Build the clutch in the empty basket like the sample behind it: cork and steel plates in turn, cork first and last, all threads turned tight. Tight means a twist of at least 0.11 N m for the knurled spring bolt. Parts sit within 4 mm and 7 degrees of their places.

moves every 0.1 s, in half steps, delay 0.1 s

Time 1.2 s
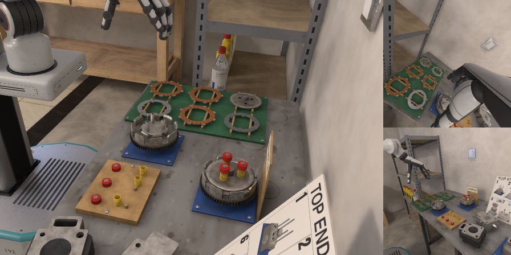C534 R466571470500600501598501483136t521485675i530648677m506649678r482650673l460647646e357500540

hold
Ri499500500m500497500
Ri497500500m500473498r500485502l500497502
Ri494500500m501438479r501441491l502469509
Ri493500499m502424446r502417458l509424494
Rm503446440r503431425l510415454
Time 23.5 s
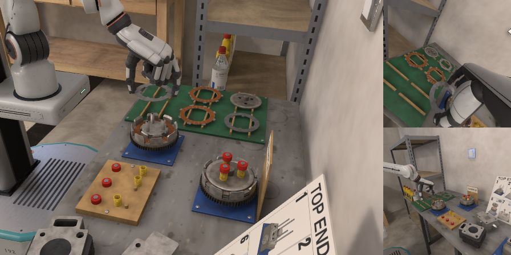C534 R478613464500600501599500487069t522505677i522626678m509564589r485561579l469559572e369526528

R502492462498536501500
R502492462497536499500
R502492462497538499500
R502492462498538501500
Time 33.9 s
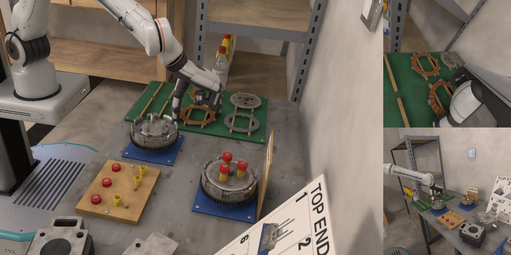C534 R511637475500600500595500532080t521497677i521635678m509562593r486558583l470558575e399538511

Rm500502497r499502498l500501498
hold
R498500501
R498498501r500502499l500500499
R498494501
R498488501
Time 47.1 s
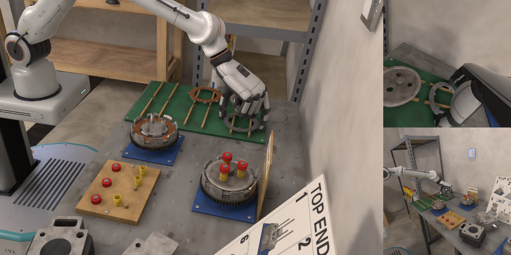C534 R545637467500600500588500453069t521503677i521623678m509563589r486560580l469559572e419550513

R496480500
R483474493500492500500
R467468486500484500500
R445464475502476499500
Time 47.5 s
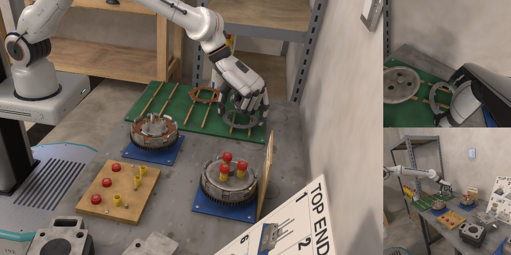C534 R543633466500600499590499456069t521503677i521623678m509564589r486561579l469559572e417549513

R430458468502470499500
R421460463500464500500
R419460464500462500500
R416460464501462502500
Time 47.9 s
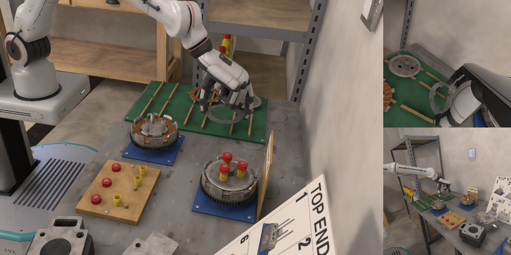C534 R531626460501600499597499475069t521503677i521623678m509564589r486561579l469559572e407542511

R416460464503462501500
R417462465503462501500
R417462465501462502500
R417462465502462504500
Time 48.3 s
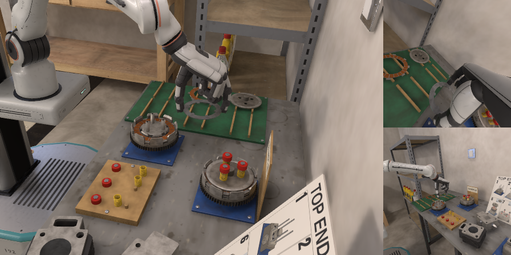C534 R512617452502600499600498507069t521503677i521623678m509564589r486561579l469559572e398538508

R419462464502462504500
R419466464502462504500
R417472465502462504500
R423490467504464503500
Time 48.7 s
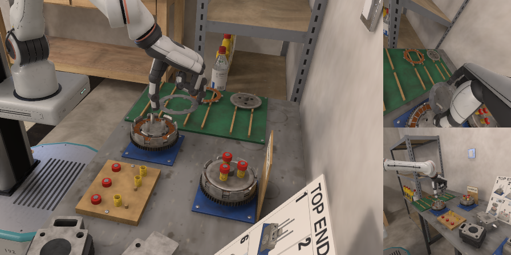C534 R495610444502600499594499535069t521503677i521623678m509564589r486561579l469559572e393538503

R435510472504470503500
R451538481502478504500
R466554489502486504500
R483548493502492504500
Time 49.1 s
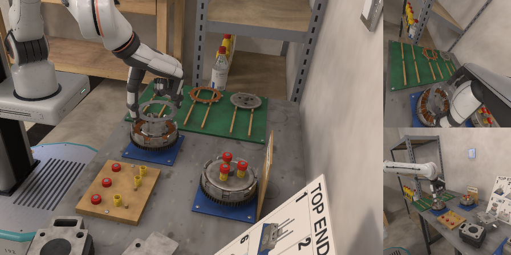C534 R482614438502600500585498552069t521503677i521623678m509564589r486561579l469559572e391540497

R493530499
R496514502
R498506501498500501500
R498502501
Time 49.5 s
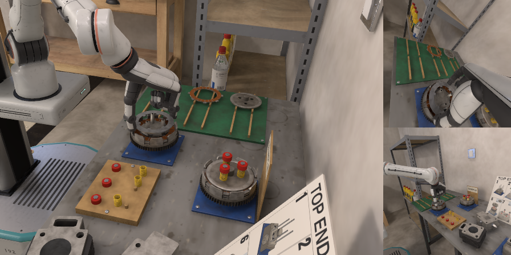C534 R481621438501600501584499554069t521503677i521623678m509564589r486561579l469559572e392541495

hold
hold
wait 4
R502498504
R503500505499502498500
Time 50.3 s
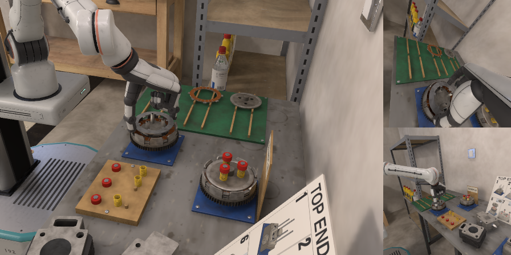C534 R481621438500600500584500554069t521503677i521623678m509564589r486561579l469559572e392541495

R502506504
R499510503
hold
hold
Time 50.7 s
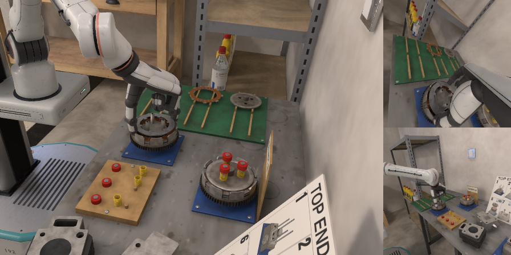C534 R482623438501600500584499554069t521503677i521623678m509564589r486561579l469559572e392541495

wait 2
R498498501t501507500i500494500
Rt500501500i500499500
Rt500499500i500501500
Rt500498500i500501500
Rt500498500i500502500
Rt500497500i500503500
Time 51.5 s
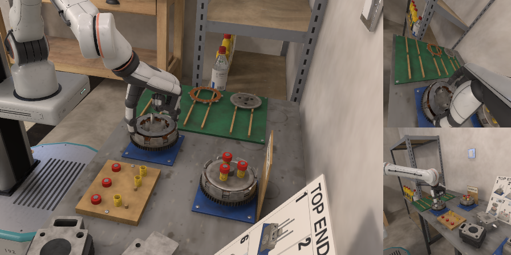C534 R482623438501600500584499554072t521501676i521625678m509564589r486561579l469559572e392541495

Rt500493500i500509500m500499506r500498505l501498504
Rt500493500m500499508l500498504
Rt500498500m500500508r500497509l501497508
Rt500503500m500500508r500499506l500499505
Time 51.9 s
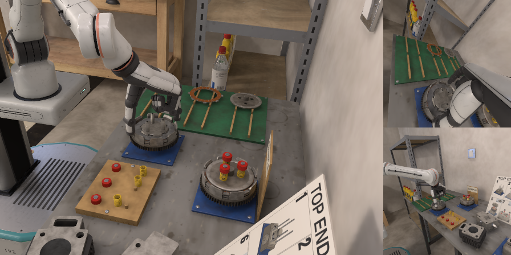C534 R482623438501600500584499554082t521494676i521633678m509563595r486559583l469558575e392541495

Rt500505500m500499507r500500505l500500504
Rt500503500m500499506r500500503l501500502
Rr500500503l501500502
Rr500500503l501500502
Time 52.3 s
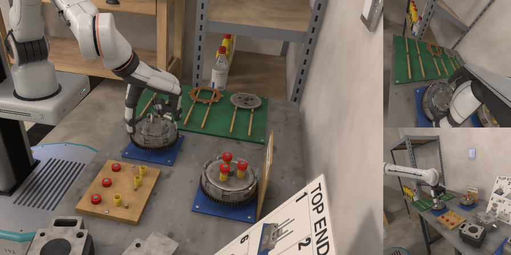C534 R482623438501600500584499554079t521498676i521634678m509562603r486558590l469557581e392541495

Rr500499502l500500502
R499490503t500496500i500505500r500499502
R500474504500498500500t500490500i500507501l500499501
R508454519500492500500i500507500l501499501
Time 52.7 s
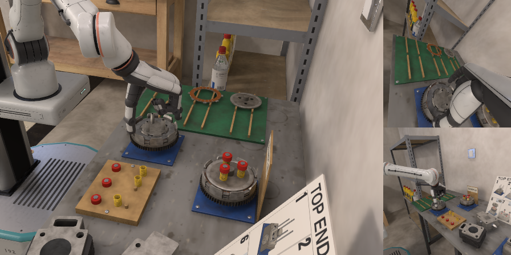C534 R482622438501600500584499554083t521496676i521638678m509562605r486557594l469556584e392541495

R519442540500486500500i500504500
R533448564500476500500
R544468585500468500500
R550490596501464502500
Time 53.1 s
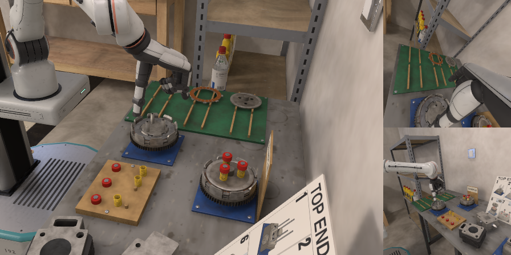C534 R487611448501600500576499565093t521488676i521642678m509562605r486557594l470555584e394540498

R553500601501462502500
R550504600500464500500
R551502602502464499500
R550502600503464501500
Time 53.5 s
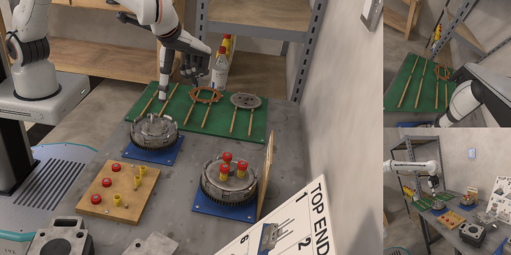C534 R496611467501600499558500581092t521488676i521642678m509562605r486557594l470555585e401542502

R551504598503462501500
R552504599502462499500
R550506600502464499500
R547520595500466500500
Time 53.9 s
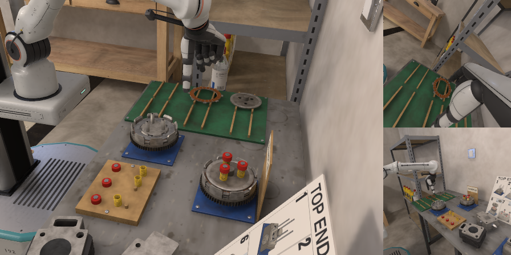C534 R509612491501600500530500595092t521488676i521642678m509562605r486557594l470555585e411547506

R544542585500468500500
R534558566502476499500
R520566541503484501500
R507556517
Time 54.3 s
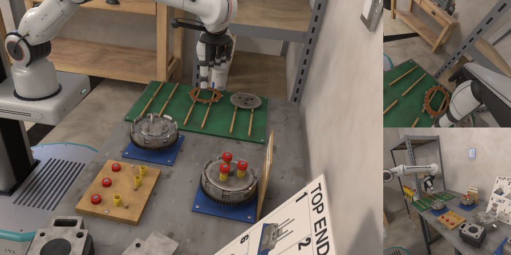C534 R517622508500600500509500600092t521488676i521642678m509562605r486557594l470555585e422554511

R500540504502498499500
R498520501
R499510498501500497500
R499504498
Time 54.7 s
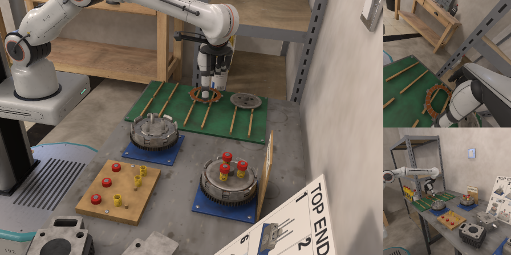C534 R518630510500600500507500600092t521488676i521642678m509562605r486557594l470555585e425557511

hold
R498498501
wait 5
R497498499
hold
hold
hold
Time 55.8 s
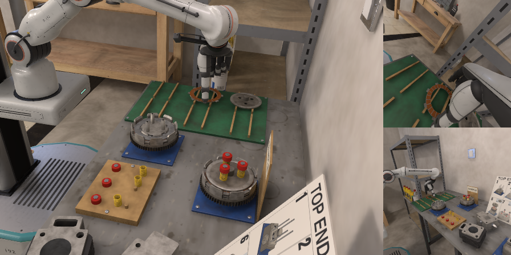C534 R518630509500600501507499600092t521488676i521642678m509562605r486557594l470555585e424557511

R498508496
R497520495500502500500
R497524495
R496522497
R497518499
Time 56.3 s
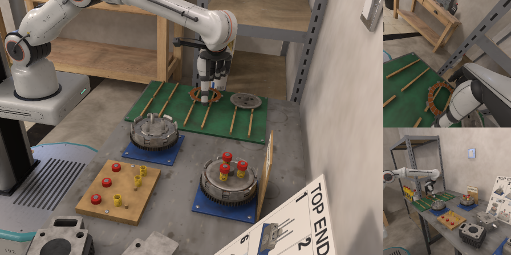C534 R518633509500600501508499600092t521488676i521642678m509562605r486557594l470555585e425557511

R498516501
R498508501
hold
Rt500501500i500503499
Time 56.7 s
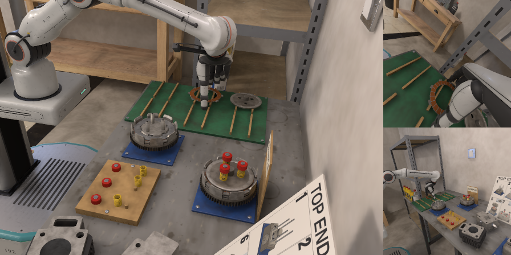C534 R518637508500600501508499600093t521488676i521642678m509562605r486557594l470555585e425557511

hold
Rt500504501i500500499
Rt500507501i500498500
hold
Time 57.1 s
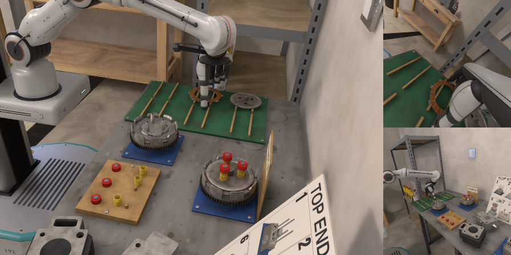C534 R518637508500600500508500600092t521488676i521641678m509562605r486557594l470555585e425557511

Ri500500499
Rt500502500
Rt500504501i500502500m500500499r500500499l500500499
Rt500510502i500497501m500500496r500500496l500501497
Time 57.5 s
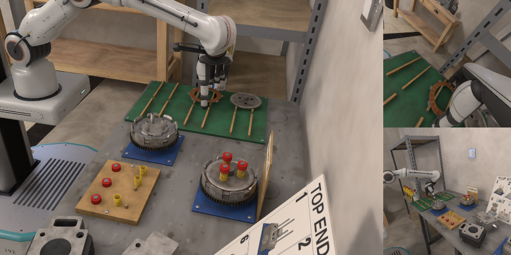C534 R518637509500600501508499600086t521492676i521637680m509562605r486557594l470555584e425557511

Rt500514502i500492501m500500495l501500496
Rm500500495r500500496l501501496
Rm500500496r500500496l501501496
Rt501511501i501492501m500500496r500500496
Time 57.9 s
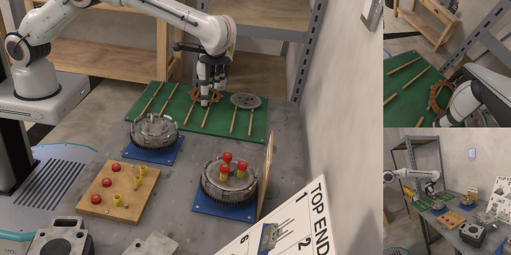C534 R518637508500600500508500600082t521496677i521636679m509562600r486557590l470556580e425557511

Rm500500496r500501496l500501497
Rt501512501i501491501m500500496r500501496l500501497
Ri500490501m500500496r500501496l500501497
Rt500513501m500500496r499501496l500501497
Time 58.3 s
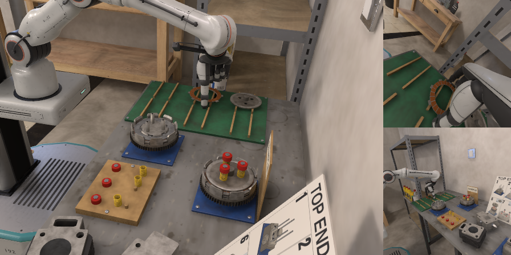C534 R518637508500600500508500600081t521496677i521636679m509562595r486558585l470558576e425557511

R498502501
R498500501t500514501i500490501m500501497r499502498l500501498
hold
hold
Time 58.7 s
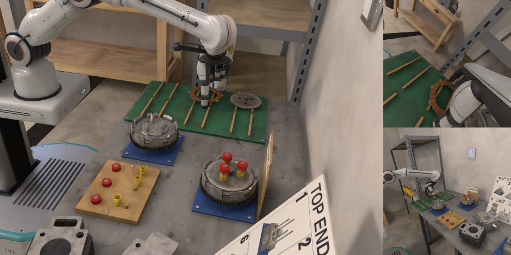C534 R518637508500600500508500600081t521497677i521635679m509563590r486559581l469559573e425557511

R498498501i501489502m500501499r500502498
R498494501
R498488501
R496482497
R492472489500504500500
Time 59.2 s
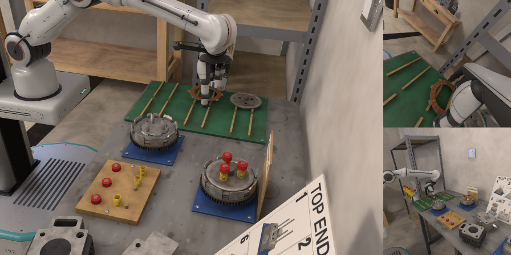C534 R518635508500600500508500600081t521498677i522636679m509564589r486561579l469559572e425557511

R484464475500510500500
R471458450500520500500
R460458426500526500500
R453458414500532500500
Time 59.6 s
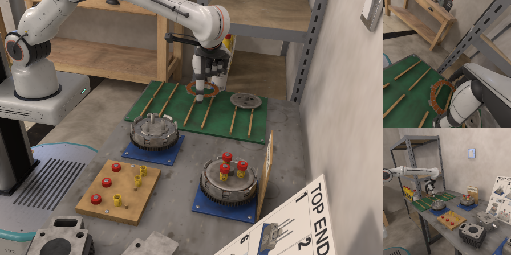C534 R514628501500600500518500598081t521498677i522636679m509564589r486561579l469559572e420553509

R450462411500534500500
R449464410500534500500
R449464410500534500500t502512502i500488502
R450464411498534501500
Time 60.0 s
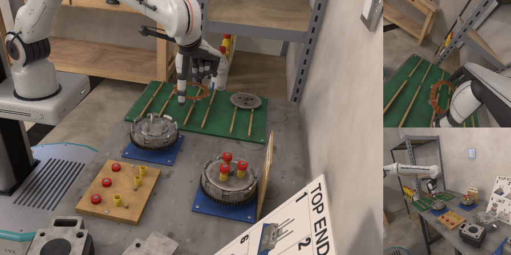C534 R504620481501600501542499591081t521498677i522636679m509564589r486561579l469559572e409546505

R450464413498532501500
R451464410498532501500
R450464409498534501500
R450466411498534501500
